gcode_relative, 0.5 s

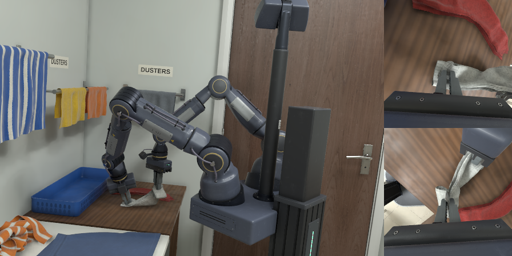R 416 130 90, 0 -1 -100, 100 4 0, 5. L 495 222 21, 8 -44 -89, -59 -75 31, 6. Base. Camera -678 1130 552, 67 -73 -13, -73 -68 8

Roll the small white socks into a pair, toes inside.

T1 G91 G1 X20.6 Y-1.5 Z-1.0 A0.0 B0.0 C0.0 S0.0
T2 G91 G1 X24.7 Y-4.1 Z-0.1 A0.1 B-0.2 C2.2 S8.2
